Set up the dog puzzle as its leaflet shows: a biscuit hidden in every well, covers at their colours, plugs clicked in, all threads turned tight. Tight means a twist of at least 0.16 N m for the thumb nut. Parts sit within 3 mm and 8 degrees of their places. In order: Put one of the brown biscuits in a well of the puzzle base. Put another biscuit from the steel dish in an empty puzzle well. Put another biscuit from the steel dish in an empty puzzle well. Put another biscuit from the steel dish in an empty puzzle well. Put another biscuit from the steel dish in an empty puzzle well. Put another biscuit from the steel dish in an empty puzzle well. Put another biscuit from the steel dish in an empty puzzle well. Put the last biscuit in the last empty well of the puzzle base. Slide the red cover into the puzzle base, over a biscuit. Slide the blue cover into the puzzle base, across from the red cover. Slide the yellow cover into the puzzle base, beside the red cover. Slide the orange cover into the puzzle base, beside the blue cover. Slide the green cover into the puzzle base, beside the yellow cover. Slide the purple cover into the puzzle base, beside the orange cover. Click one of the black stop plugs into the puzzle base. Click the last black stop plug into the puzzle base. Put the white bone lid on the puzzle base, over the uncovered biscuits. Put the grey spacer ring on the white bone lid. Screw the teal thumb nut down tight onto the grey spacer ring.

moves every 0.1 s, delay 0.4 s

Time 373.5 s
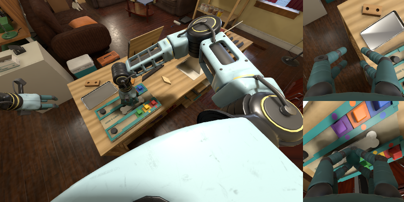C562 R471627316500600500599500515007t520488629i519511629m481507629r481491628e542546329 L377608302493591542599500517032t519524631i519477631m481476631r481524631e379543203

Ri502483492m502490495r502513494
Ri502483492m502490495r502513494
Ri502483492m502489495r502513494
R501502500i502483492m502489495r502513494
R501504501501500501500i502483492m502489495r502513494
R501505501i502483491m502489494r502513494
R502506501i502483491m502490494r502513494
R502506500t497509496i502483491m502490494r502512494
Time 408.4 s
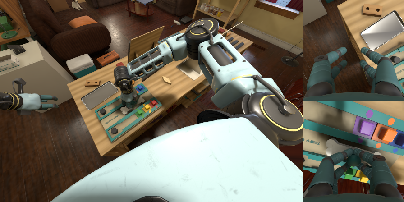C562 R472632316500600500574500567000t519492628i519507628m481513630r481488630e543548329 L378608302493591542599500517032t519524631i519477631m481476631r481524631e379543203

R504499496500576500500i501488494m501479489
R504499496499576499500
R503499496499576500500
R503499497499577500500i501489495r501522489e500502500
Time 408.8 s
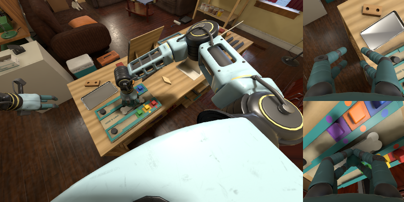C562 R472632316499600500599501486000t519492628i519506628m481512630r481487630e543549329 L377608301493591542599500517032t519524631i519477631m481476631r481524631e379543202

R502499497499576500500
R502499497499576499500
R502499497499576499500
R502499498499577500500i501490495m501480490r501521489
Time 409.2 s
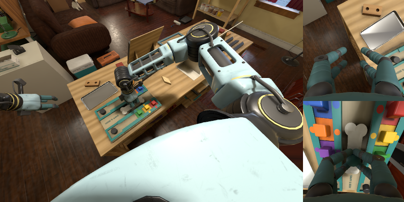C562 R472632316499600500552501415000t519492628i519506628m481512630r481487630e543550329 L377608301493591542599500517032t519524631i519477631m481476631r481524631e379543202

R502499498499577500500
R502499498500571500500e501503500
R502499499500550500500
Rt499506498i501491495m501480490r501520490
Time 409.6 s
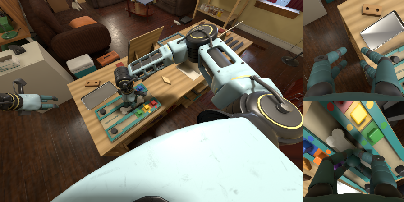C562 R472633316500600500468500405000t519492628i519506629m481513630r481487630e543552329 L377608302493591542599500517032t519524631i519477631m481476631r481524631e379543203

hold
Ri501491495m501480490r501520490
Ri501491495m501480490r501519490
Rt500505497i501492496m501482491r501518491
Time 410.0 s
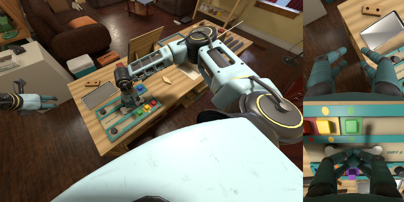C562 R472632316500600500418500443000t519492628i519506629m481513630r481487630e543552329 L377608302493591542599500517032t519524631i519477631m481476631r481524631e379543203

Rt500502499i500496498m500491496r500509496
Rt500499500i500501500m500501500r500499500
Rt500497500i500502500m500502500r500497500
Rt500496500i500504500m500503500r500496500
Rt500492501i500510501m500506500r500493500
Rt500491502i500514502m500507500r500493501
Rt500493502i500515502m500506500r500497501
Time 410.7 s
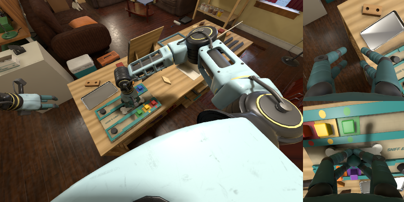C562 R472632316500600500417500445000t519491628i519508629m481515630r481486630e543552329 L377608302493591542599500517032t519524631i519477631m481476631r481524631e379543203

Rt500496502i500509502m500502501
R501499499500485500500t500498501i500502501m500499501
R501499499500461500500i500498500
R501499499500440500500
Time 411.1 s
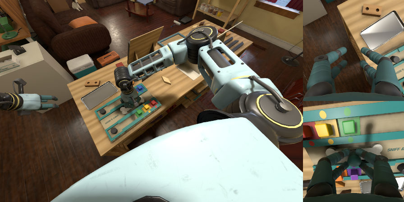C562 R472632316500600500417500445019t519482630i519518630m481521630r481479630e543552329 L377608302493590542599500517032t519524631i519477631m481476631r481524631e378543203

R501500500500429500500
R501500500500426500500
R501500500500425500500e497495500
R501499500500425500500
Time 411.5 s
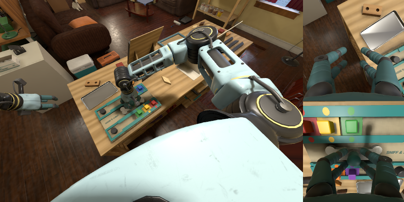C562 R472632316500600500433500426026t519480631i519522631m481522631r481479631e543552329 L377608302493591542599500517032t519524631i519477631m481476631r481524631e379543203

R501499500500424501500
R502499500501424501500
R502500500501424501500
R502500499501425500500e498495500
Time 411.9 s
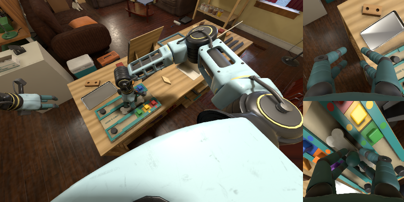C562 R472632316500600500512500401025t519479631i519521631m481521631r481479631e542551329 L377608302493591542599500517032t519524631i519477631m481476631r481524631e379543203

R501500499500425500500
R501499499500424500500
R501499500500424500500
R501499500501424501500
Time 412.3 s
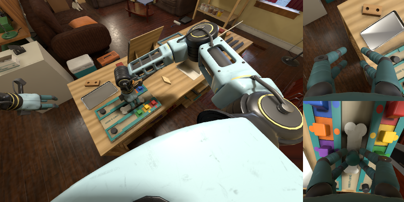C562 R472632316500600500584500446025t519479631i519521631m481521631r481479631e542550329 L377608302493591542599500517032t519524631i519477631m481476631r481524631e379543203

R501500500501425501500e498496500
R502500500500425500500
R502499500500424500500
R501499500500424500500
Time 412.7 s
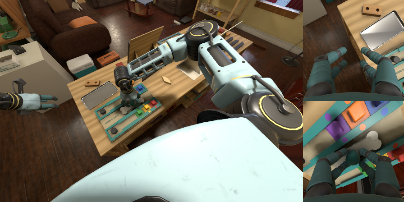C562 R472632316500600500595500530025t519479631i519521631m481521631r481479631e542549329 L377608302493591542599500517032t519524631i519477631m481476631r481524631e379543203

R501499500500424500500
R501500500500425500500
R501500500500425500500e498498500
R501500500500424501500
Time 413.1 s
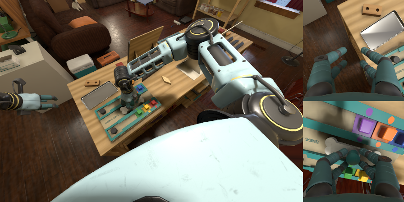C562 R472632316500600500538500593025t519479631i519521631m481521631r481479631e542547329 L377608302493591542599500517032t519524631i519477631m481476631r481524631e379543203

R501499500500424501500
R501499500500424500500
R502499500501425500500e496497499
R501500500500440500500
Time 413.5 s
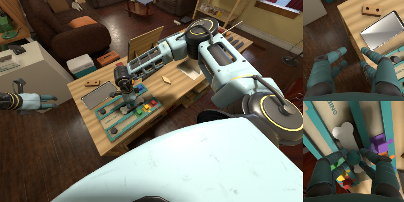C562 R472632316500600500453500588025t519479631i519521631m481521631r481479631e541547329 L377608302493590542599500517032t519524631i519477631m481476631r481524631e379543203

R501500499500463500500
hold
hold
hold
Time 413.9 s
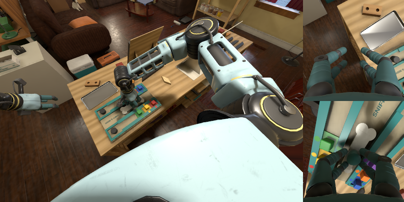C562 R472632317500600500401500513025t519479631i519521631m481521631r481479631e541546329 L377608302493591542599500517032t519524631i519477631m481476631r481524631e379543203

hold
Rt500504500i500495500m500494499r500504500
hold
Rt500504500m500494500r500504500
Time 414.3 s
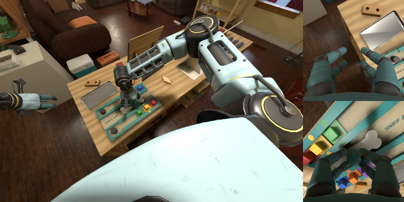C562 R471632316500600500400500498025t519479631i519521631m481521631r481479631e541546329 L377608302493591542599500517032t519524631i519477631m481476631r481524631e379543203

Rt500504500i500495500m500495500r500504500
Rt500504500r500504500
Rt500501500i500498500m500499500r500501500
Rt500507497i500488495m500488495r500511496
Rt500512494i500479490m500479490r500519491
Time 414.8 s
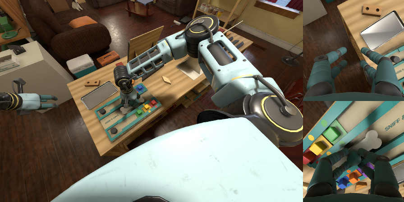C562 R471632316500600500400500498017t519484631i519517631m481516631r481483631e541546329 L377608302493591542599500517032t519524631i519477631m481476631r481524631e379543203

R502499500500505500500i500479490m500480490r500519491
R502499500500524500500t500512495i500478490m500480490r500519491
R503498500500546500500t500513495i500477489m500479489r500520490
R503498500500561500500t499514494i500476487m500477487r500521488
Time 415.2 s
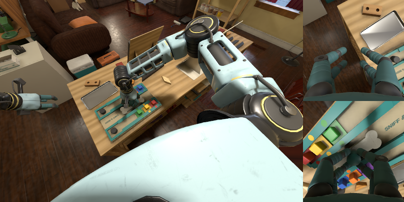C562 R471632316500600500400500499008t519489629i519513630m481510630r481489629e541546329 L377608302493591542599500517032t519524631i519477631m481476631r481524631e379543203

R502498500500568500500t499512494i500478488m500479488r500519489
R502498500500570500500t499511495i500479489m500481490r500517491
R502498500500570500500t499509496i500482491m500484492r500515493e500500501
R502498500500570500500t499508497i500484493m500485493r500513494
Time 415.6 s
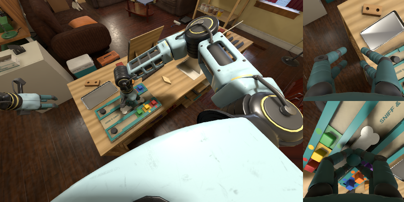C562 R472632316500600500408500538004t519491629i519511630m481509629r481491629e541546329 L377608302493591542599500517032t519524631i519477631m481476631r481524631e379543203

R502498500500570500500t499507497i500485493m500486494r500512494
R502498500500570500500t499507497i500486494m500487494r500512495
R502499500500570500500t499507498i500487495m500488495r500511496
R502499500500570500500t499506498i500488495m500490496r500510496e499500500
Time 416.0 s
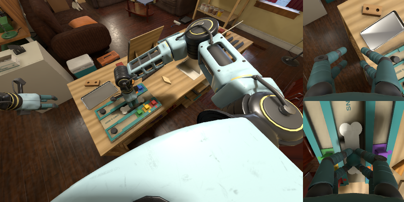C562 R472632316500600499463501593005t519490629i519511630m481509629r481491629e541547329 L377608302493590542599500517032t519524631i519477631m481476631r481524631e379543203

R502499500500570500500i500489496r500509496
R502499500500570500500t499505498i500491496m500492497r500508497
R502499500500567500500t499504499i500492498m500494498r500506498
R502499500500560500500t499503499i500494498m500496498r500505498
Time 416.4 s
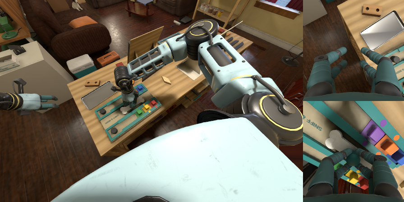C562 R472632316500600499542501591006t519489630i519511630m481509630r481490630e542548329 L377608302493590542599500517032t519524631i519477631m481476631r481524631e379543203

R502499500500551500500i500495498m500497498r500504498
R502499500500545500500t500502499i500496498m500498499r500503499
R502499500500542500500t500502500i500497499m500499500r500502500
R502499500500542500500e499498500
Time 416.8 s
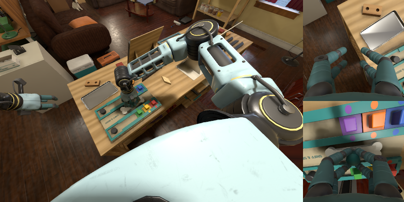C562 R472632316500600500594500535007t519489630i519512631m481509630r481489630e542549329 L377608302493590542599500517032t519524631i519477631m481476631r481524631e379543204

R502499501500542500500m500497499r500503499
R502500501500542500500i500497499m500498499r500502499
R502500501500542500500t499501499i500498499r500501499
R502500501500541500500m500499500
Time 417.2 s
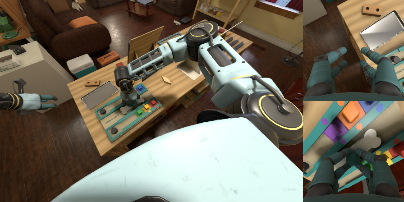C562 R472632316500600500599500485008t519488631i519512631m481510631r481488631e543549330 L377608302493590542599500517032t519524631i519477631m481476631r481524631e379543204

R502500501499541500500t499500500
R502499501499542500500i500499500r500500501
R502499501499542500500t500501500i500498499r500501500
R502499501500542500500
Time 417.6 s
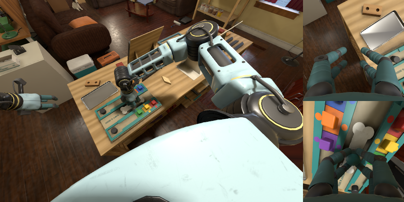C562 R472632316500600500580501440008t519488631i519513631m481510631r481488630e542549330 L377608302493590542599500517032t519524631i519477631m481476631r481524631e379543204

R503500501500541500500i500498499m500499499r500500499
R503500500500541500500r500499500e500500500
R503500500500541500500t499500500
R503499500500542500500
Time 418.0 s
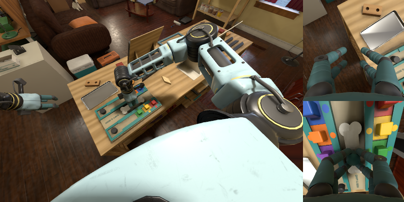C562 R471632316500600500543500410008t519488631i519513631m481511631r481489631e543551330 L377608302493590542599500517032t519524631i519477631m481476631r481524631e379543204

R503499500500542500500i500499500m500499500
R503499500500542500500
R503499500500541500500m500499500
R503499500499541500500
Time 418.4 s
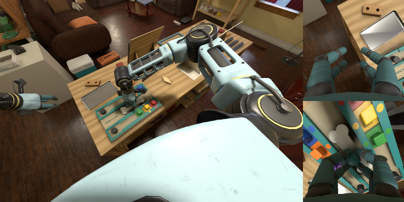C562 R472632316500600500496500400008t519488631i519513631m481511631r481489630e543551329 L377608302493590542599500517032t519524631i519477631m481476631r481524631e379543204

R502500500499541500500e500501500
R502500500500542500500
R502499500500539500500
R502499500500527500500
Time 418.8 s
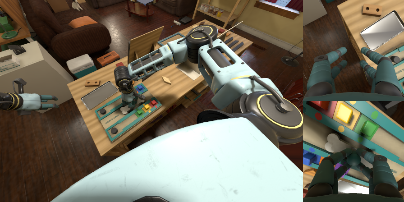C562 R472632316500600500450500413009t519489631i519514631m481512631r481489630e544552329 L377608302493591542599500517032t519524631i519477631m481476631r481524631e379543204

hold
hold
hold
hold
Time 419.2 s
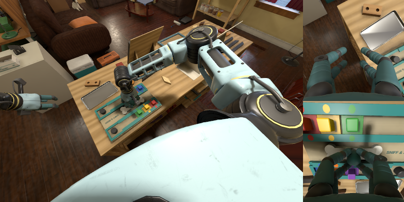C562 R471632317500600500418500443009t519489631i519514631m481512631r481489630e543552329 L377608302493590542599500517032t519524631i519477631m481476631r481524631e379543204

Rt500499500
Rt500497501i500501500m500502500r500496501
Rt500493501i500504500m500506500r500493501
Rt500491501i500507500m500509500r500491501
Rt500493499i500506499r500492500
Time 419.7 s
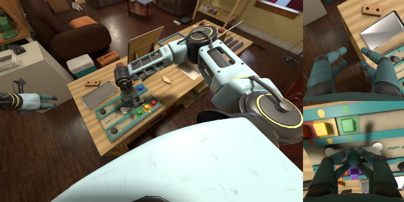C562 R471632316500600500416500446009t519488631i519514632m481512631r481489630e543552329 L377608302493590542599500517032t519524631i519477631m481476631r481524631e379543204

R501500499i500506500m500507500r500496500
Rt500499500i500503500m500503500
Ri500501500m500501500
R502499499500495500500i500499500m500499500
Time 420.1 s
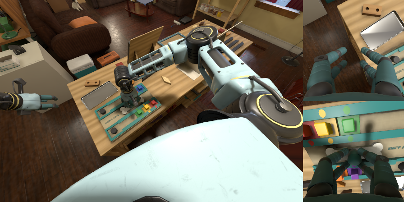C562 R471632317500600500416500446023t519480631i519519631m481519631r481481631e543552329 L377608302493590542599500517032t519524631i519477631m481476631r481524631e378543203

R502499499500475500500
R501499500500454500500
R501500500500438500500
R501500500501432500500e497495500
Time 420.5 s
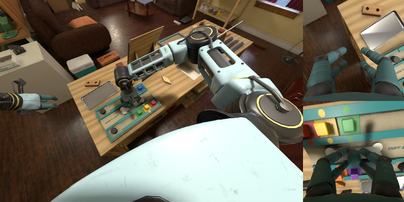C562 R472632316500600500417500445027t519479631i519522631m481522631r481479631e543552329 L377608302493591542599500517032t519524631i519477631m481476631r481524631e379543203

R501500499501429500500
R501500499500429501500
R501499499500429500500
R502499500500429500500
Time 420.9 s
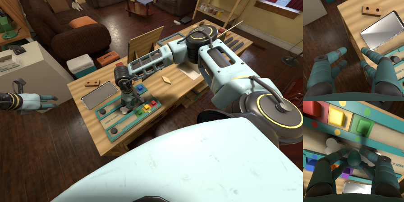C562 R472632317500600500463500407026t519479631i519521631m481521631r481479631e543551329 L377608302493591542599500517032t519524631i519477631m481476631r481524631e379543203

R502500499501429500500e498494500
R502500499500429500500
R501500499500429500500
R501500500500429501500
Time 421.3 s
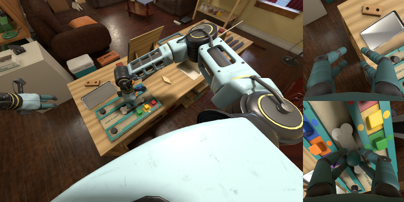C562 R471632316500600500543500410026t519479631i519521631m481521631r481479631e542550329 L377608302493590542599500517032t519524631i519477631m481476631r481524631e379543203

R501500500500429501500
R502499500501429501500
R502499499501429500500
R501499499501429500500e498495500
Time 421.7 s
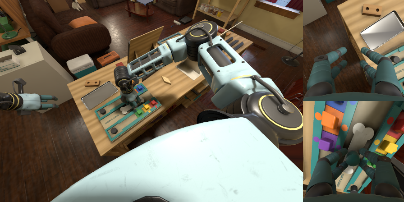C562 R472633316500600500596500471026t519479631i519521631m481521631r481479631e542549329 L377608302493590542599500517032t519524631i519477631m481476631r481524631e379543203

R501500499500429500500
R501500500500429500500
R501500500500429500500
R501500500500429500500
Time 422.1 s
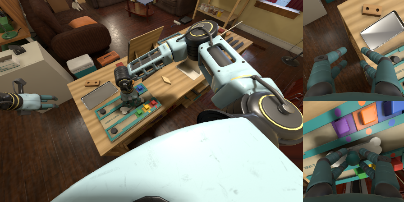C562 R472632316500600500586500551026t519479631i519521631m481521631r481479631e542549329 L377608302493591542599500517032t519524631i519477631m481476631r481524631e379543203

R502500499500429500500
R502499499500429500500e500497501
R502499499500429500500
R501499500500435500500
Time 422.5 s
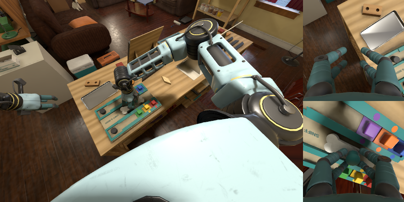C562 R471632316500600500521500598026t519479631i519521631m481521631r481479631e541548329 L377608302493591542599500517032t519524631i519477631m481476631r481524631e379543203

R501500500500454500500
hold
hold
hold
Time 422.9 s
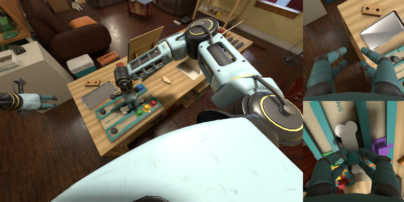C562 R472633316500600500444500583026t519479631i519521631m481521631r481479631e541547329 L377608302493590542599500517032t519524631i519477631m481476631r481524631e379543203

hold
Rt500502500i500498500m500498500r500502500
Rt500506500i500495500m500494500r500505500
Ri500495500r500505500
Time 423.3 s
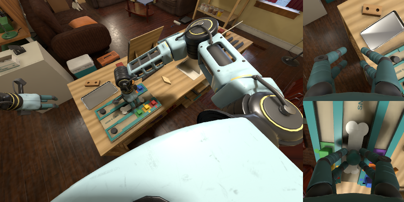C562 R472633317500600500428500569026t519479631i519521631m481521631r481479631e541547329 L377608302493591542599500517032t519524631i519477631m481476631r481524631e379543203

Rt500506500i500495500m500494500r500505500
Rt500502499i500497499m500497499r500502499
Rt500509496i500487495m500487495r500513495
Rt500510496i500484494m500486494r500514494
R501499499500509500500i500487494m500489495r500511495
